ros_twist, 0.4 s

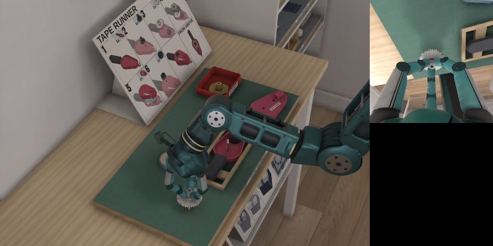R 439 239 88, 0 0 -100, -49 -87 0, 10, tips 0 -13 152, 12 7 153, -11 7 152. Camera -172 821 1098, 53 -50 -68, -71 -70 -3

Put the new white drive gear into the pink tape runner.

twist: {linear: {x: 0.039, y: -0.135, z: 0.064}, angular: {x: -0.01, y: 0.01, z: -0.14}}
gripper: {position: 0.000}
thumb: {thumb_x: 0.000, thumb_y: 0.000, thumb_z: 0.000}
index: {index_x: 0.000, index_y: 0.000, index_z: 0.000}
middle: {middle_x: 0.000, middle_y: 0.000, middle_z: 0.000}
